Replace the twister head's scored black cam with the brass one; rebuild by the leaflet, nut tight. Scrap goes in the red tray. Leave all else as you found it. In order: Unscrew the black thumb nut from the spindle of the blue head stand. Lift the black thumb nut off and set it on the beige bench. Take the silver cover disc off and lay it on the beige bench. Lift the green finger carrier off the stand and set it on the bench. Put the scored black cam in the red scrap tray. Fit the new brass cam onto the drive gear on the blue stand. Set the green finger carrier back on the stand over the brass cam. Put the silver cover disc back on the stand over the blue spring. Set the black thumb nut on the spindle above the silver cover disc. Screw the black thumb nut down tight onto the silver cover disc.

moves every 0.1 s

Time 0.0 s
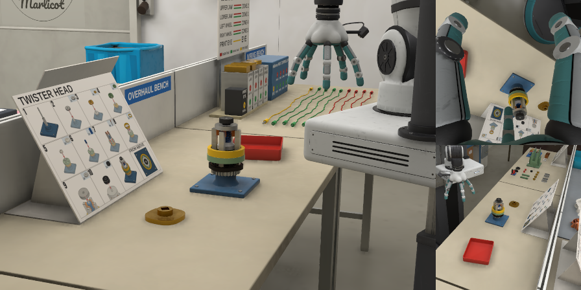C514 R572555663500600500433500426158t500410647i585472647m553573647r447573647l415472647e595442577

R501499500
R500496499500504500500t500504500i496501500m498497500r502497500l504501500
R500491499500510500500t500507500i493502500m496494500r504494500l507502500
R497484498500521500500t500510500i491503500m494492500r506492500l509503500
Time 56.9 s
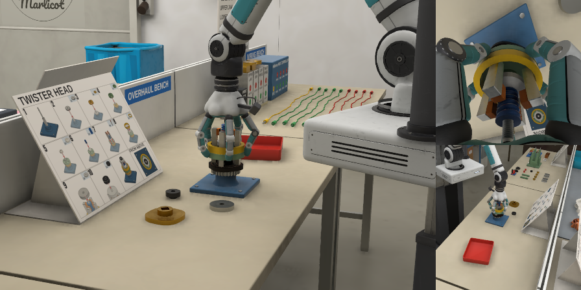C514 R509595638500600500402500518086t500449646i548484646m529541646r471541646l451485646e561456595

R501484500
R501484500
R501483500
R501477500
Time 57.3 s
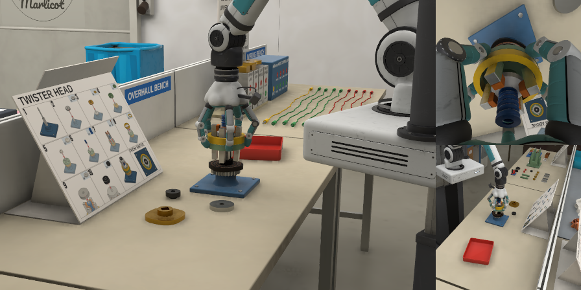C514 R509589638500600500402500518086t500449646i548484646m529541646r471541646l451485646e564454592

R501468501i457515481m473464481l545512480
R502460500
R502454500
R501454500
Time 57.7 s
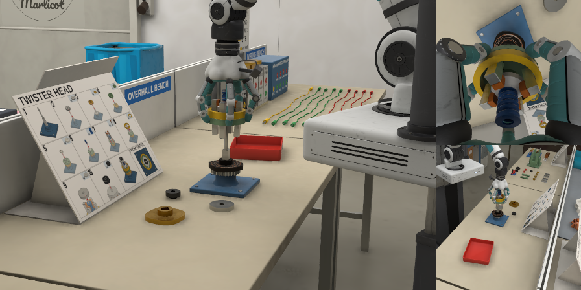C514 R509572638500600500402500518086t500449646i548485646m529541646r470541646l451485646e571449586

R501458501
R504467504
R507475510
R514482522
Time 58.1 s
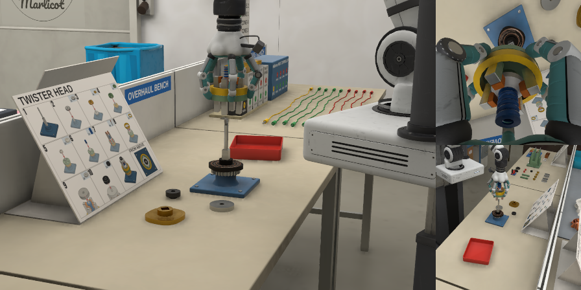C514 R511559641500600500402500518086t500449646i548485646m529541646r470541646l451485646e577446582

R522487533
R528492542
R529497545
R528507543
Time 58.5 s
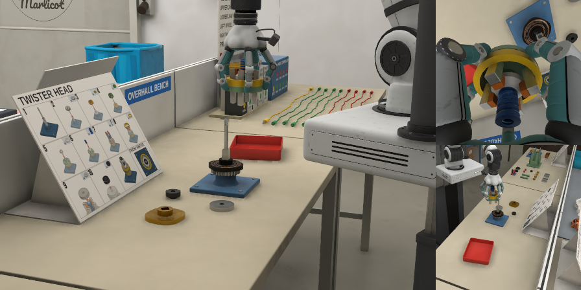C514 R522558659500600500402500518086t500449646i548485646m529541646r470541646l451485646e578447588

R526518540
R522531533
R517541525
R512547517
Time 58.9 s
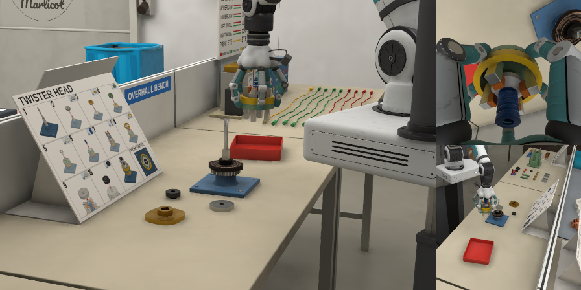C514 R530574673500600499402500518086t500449646i548485646m529541646r470541646l451485646e575453600

R508549511
R505551506
R504550503
R503543501
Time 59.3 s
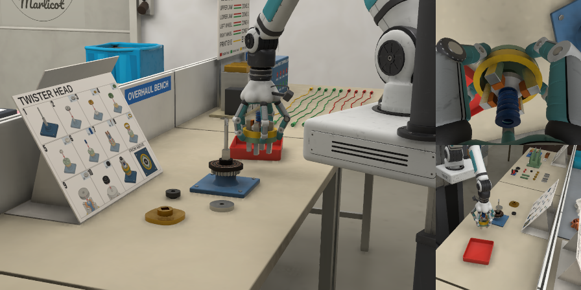C514 R532597676500600499402500518086t500449646i548485646m529541646r470541646l451485646e570462612

R502534500
R501524499
R500516499
R500511499
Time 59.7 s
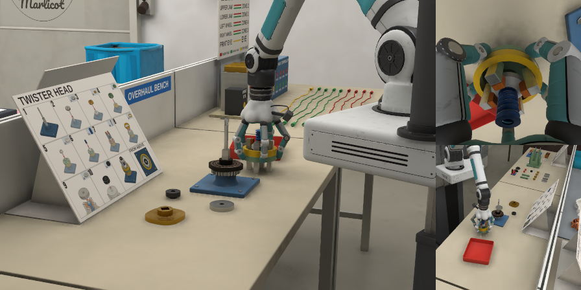C514 R532608677500600500402500518086t500449646i548485646m529541646r470541646l451485646e567468618

R500511499
R501513498t500533489i457513481m474463481r527462480l546511480
R501514499
R501512499
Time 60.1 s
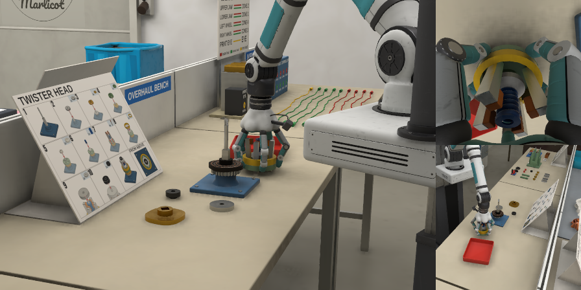C514 R532615676500600500402500518085t500448646i548485646m529541646r470541646l451484646e565472621

R501509499
R501504499
hold
hold
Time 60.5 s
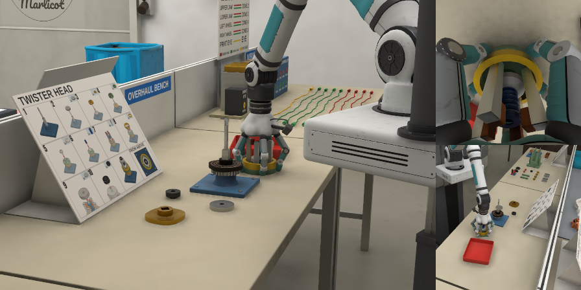C514 R532616676500600500402500518085t500449646i548485646m529541646r470541646l451484646e564473622

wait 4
Rt500529491i462512485m478467485r523467484l540510484
R501500500t500512497i483505496m490485496r511485496l518505496
Rt500499500i500500501m500500501r500500501l500500501
Ri501500500m500501500r500501500l499500500
hold
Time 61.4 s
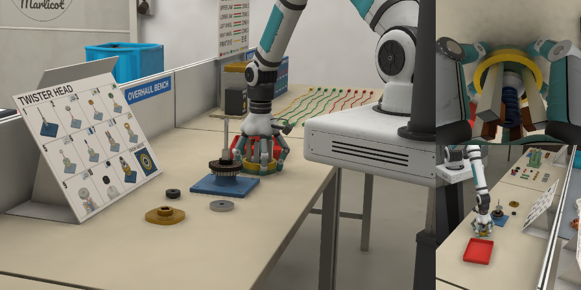C514 R532616676500600500402500518090t500446646i551484647m531543647r469543647l449484647e564473622

R501500499t500501500m500500499r500500499
R501496499t500499500i501500500m501501500r499501500l499499500
R501490499t500494500i506498500m504505500r496505500l495498500
R501481500t500489500i510496500m507509500r494508500l491496500
R500472500t500489500i511496500m507509500r493510500l489496500
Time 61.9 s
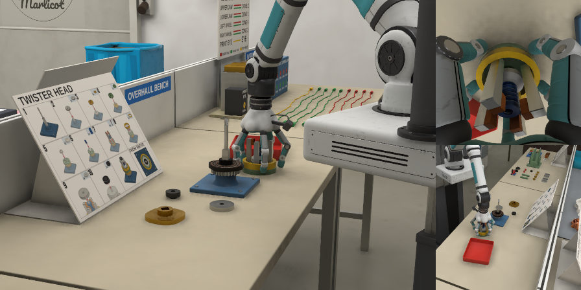C514 R532612676500600500402500518101t500440646i555482647m534547646r466547647l444482647e565471620

R500461500t500490500i511496500m507509500r493509500l490496500
R500452499t500490500i510497500m506508500r494509500l490497500
R501448498500501501500t500489500i510497500m507509500r494509500l490497500
R500447496500502501500t500489500i510497500m507509500r494509500l489497500
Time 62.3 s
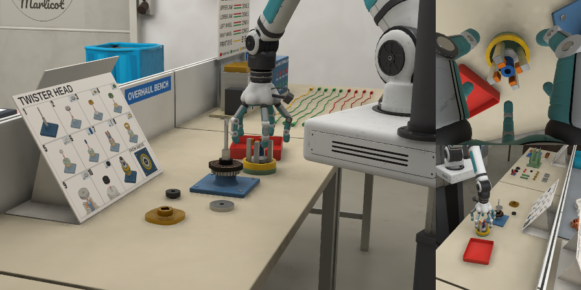C514 R532593676499600501402499518129t500427646i568478647m542558647r458558647l432478647e571461611

R499448491500503502500t500489501i511496500m507509500r493509500l489497500
R496452483500504503500t500490501i511496500m507509500r493509500l489497500
R494459472500504503500t500493501i511496500m506509500r493509500l490496500
R491468463501504503500t500494500m504506500
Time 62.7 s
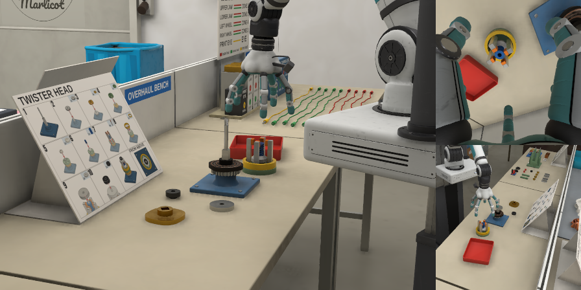C514 R531574671496600501403496523154t500414647i581474647m550568647r450569647l419474647e577451597

R489480455501504503500i503499500l497499500
R488491451500504503500
R487498450500503503500
R488503451500503503500
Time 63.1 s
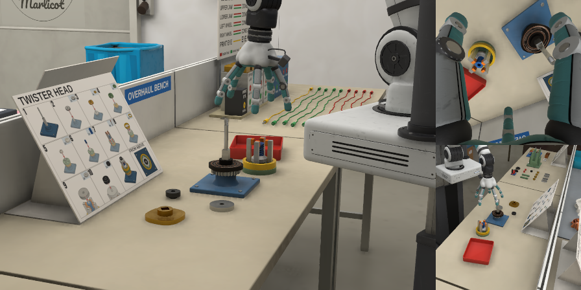C514 R525567648491600504405491529158t500410647i586472647m553573647r447573647l414472647e583445582

R490507458500503503500
R493512468500502502500
R497520482
R499527494500501501500
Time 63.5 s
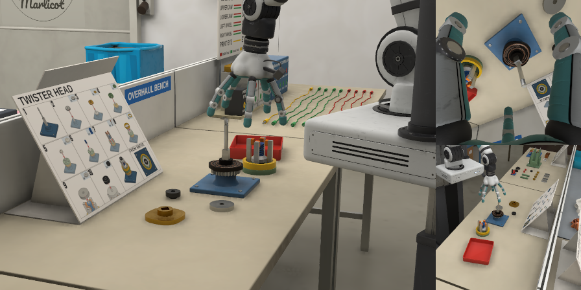C514 R522573634489599505406488532158t500410647i586472647m553573647r447573647l414472647e583443578

R500537500
R501545501
R501546500
R500541500
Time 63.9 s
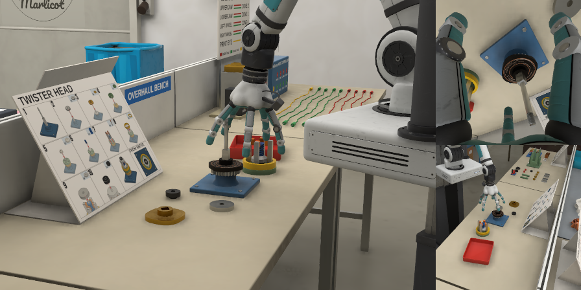C514 R521589634489599504406488533158t500410647i586472647m553573647r447573647l414472647e573448588

R500529500
R500517500
R501507500
hold
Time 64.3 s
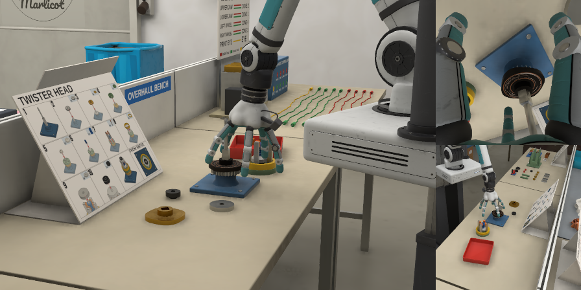C514 R521601634488599505406487533158t500410647i586472647m553573647r447573647l414472647e567452593

hold
hold
Ri502500499l499499499
Ri509497496l491497496
Ri516495491l487496493
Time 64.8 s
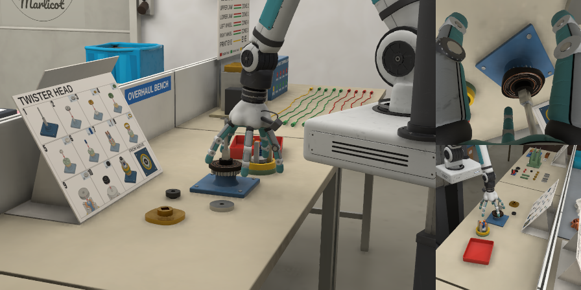C514 R521601634488599505406487533158t500410647i588471646m553573647r447573647l412471646e567452593

Ri518494489l482494490
Ri514496491l481494486
Ri512496491l486495488
Ri509497493
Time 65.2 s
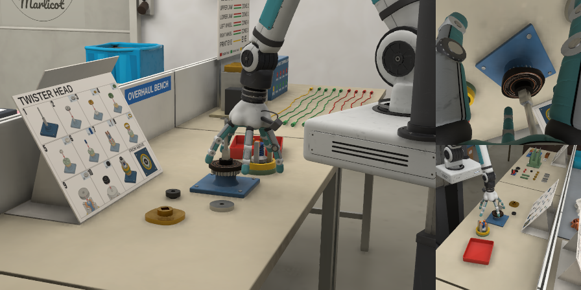C514 R521601634488599505406487533158t500410647i609465633m553573647r447573647l392465634e567452593

hold
hold
Rt500499498i505498494m499498500r501498500l494498495
Rt500512504
Rt500530508l494498494
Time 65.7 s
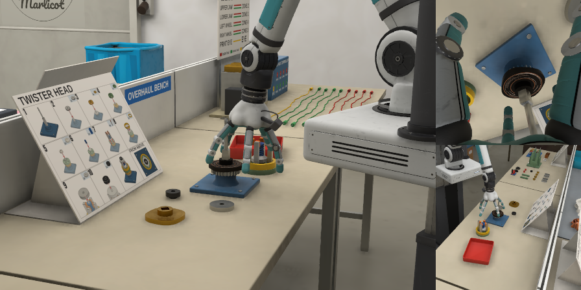C514 R521601634488599505406487533158t500410646i612463630m552572647r448572647l389464631e567452593

Rt500530507i506498494l496499496
Rt500530504l499500498
Rt500531500
Rt500530497i502500498l502501501
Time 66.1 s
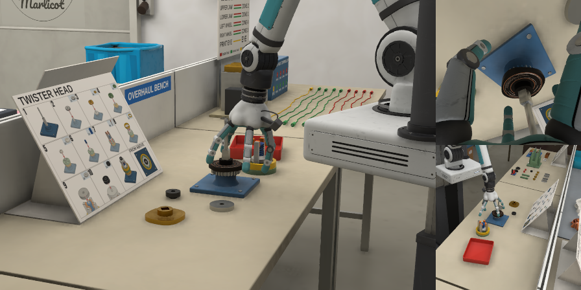C514 R521601634488599505406487533137t500447655i616462625m552571647r448571647l386463628e567452593

Rt500530494l502501502
Rt500526493
Rt500518495
hold
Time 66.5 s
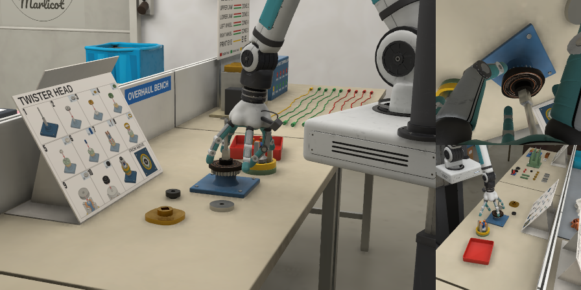C514 R521601634488599505406487533110t500486648i617462625m552571647r448571647l388464629e567452593

hold
R501504500t500503500i496501504m499499500r501499500l499500500
R501509500t500506500m497496500r503497500
R500511500
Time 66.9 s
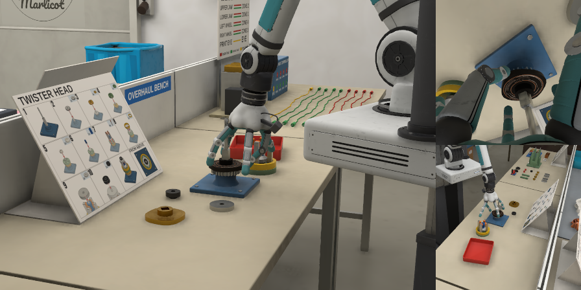C514 R521602634488599505406487533106t500491647i615463627m551570647r449570647l387464629e566453594

R500510500t500504499m497497499r502497499
R501505500m497497499r502497499
Rm497496500r502497500
Rm497495500r503496500
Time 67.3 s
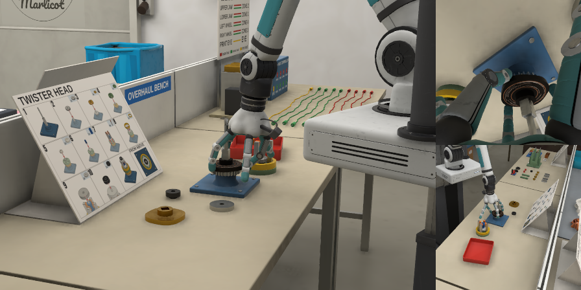C514 R520606634488599505406487533094t500496646i611464631m547564646r452566646l387464629e564455596

R501499500499500500500m497495500r503496500
Rm500499500r503496500
Rm498499501r501499501
Rt500506497i500500499m495494502r504495502l501500501
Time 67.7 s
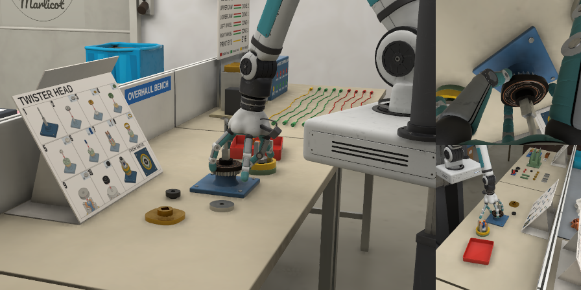C514 R520606634488599504406488533091t500496646i611464631m546563646r454563646l387464629e564455596

Rt500513491i498501502m490487502r509488502l504501503
Rt500519486i495501504m485480502r514481502l507502506
Rt500518486i494502505m484479501r515481501
Rt500517487i494502505m484480501l506502505
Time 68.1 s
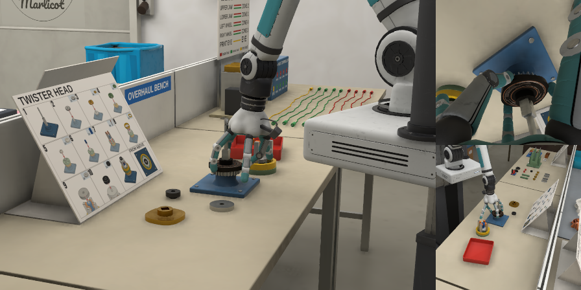C514 R520606634488599504406487533085t500500644i607465634m545560647r455561647l392465633e564455596

Ri494502505m484481501l506502505
Rt500516488l506502505
Rm483482501l506502504
Rr515483501l503501502
